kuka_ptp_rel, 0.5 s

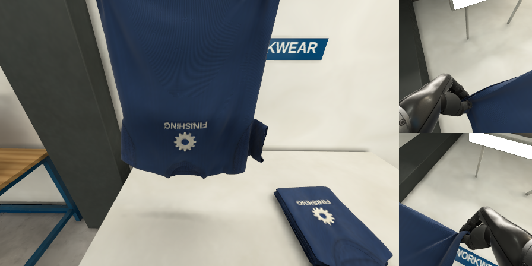R joints 119 35 -56 71 -119 49 -147, 578 -181 870, 82 37 -43, 45 4 89, 0, tips 16 38 125, 21 50 126, 5 49 125, -12 47 122, -28 49 109. L joints 110 32 -32 66 59 -59 14, 581 245 871, 81 -38 -44, -45 5 -89, 0, tips 15 -38 125, 20 -51 126, 4 -49 126, -13 -47 121, -28 -48 110. Torso joints 389. Base. Head 0 29. Camera 84 0 708, 88 0 -48, 0 -100 0

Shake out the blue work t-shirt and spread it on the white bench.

R: PTP_REL {A1 0.06, A2 -0.05, A3 0.01, A4 -0.13, A5 0.06, A6 0.00, A7 -0.10}
SET_base({forward 0.4, left 0.1, turn_left 0.01})
